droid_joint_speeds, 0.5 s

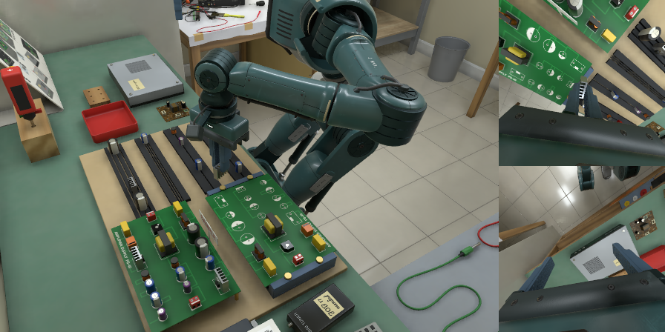R joints 116 55 -97 112 -71 97 -122, 401 -229 218, 0 0 -100, 0 100 0, 110. L joints 107 92 -100 119 -87 96 70, 336 421 128, 1 0 -100, 68 -73 1, 10. Torso joints 344. Base. Camera 371 1035 656, -12 -74 -66, -99 15 0

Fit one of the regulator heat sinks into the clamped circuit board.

[0.00, 0.00, 0.00, 0.00, 0.00, 0.00, 0.00, 0.00, 0.05, 0.69, 0.12, 0.17, -0.09, 0.22, 0.94, 1.00, -0.002, 0.000, 0.000, 0.000]
